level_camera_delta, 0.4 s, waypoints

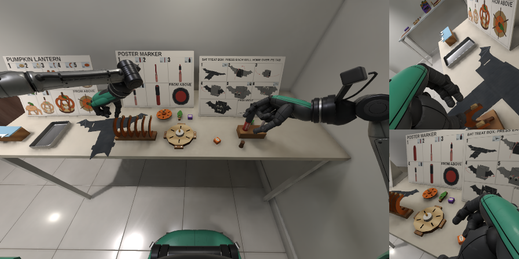R 172 269 281, -75 65 -12, -16 -1 99, 34, tips 15 13 124, 15 81 125, 7 43 74, -10 40 66, -22 39 59. L -334 343 401, -20 98 1, 98 20 -1, 16, tips 15 -31 124, 24 -62 126, 6 -62 125, -10 -40 66, -21 -39 60. Base. Head 0 40. Camera 488, 0 74 68, 100 0 0

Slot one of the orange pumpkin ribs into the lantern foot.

R500500499500500500501t500500500i500500500m500500500r500500500l500500500 L493532503499500500499t500500500i500500500r500500500l500500500 B500500500 E501500
